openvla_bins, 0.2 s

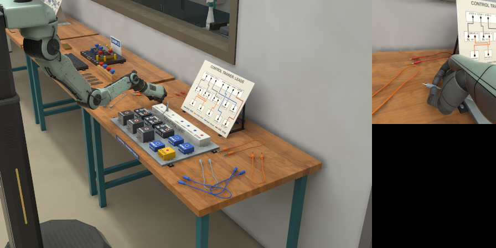R -164 -143 2682, 5 52 85, 100 -8 -1, 0, tips 22 43 128, 25 67 131, 8 54 76, -13 51 67. Base. Camera 1078, 1 -90 -44

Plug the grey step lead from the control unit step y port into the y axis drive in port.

128 125 127 128 128 128 1 128 128 128 128 128 128 128 128 128 128 128 128 128 128 128
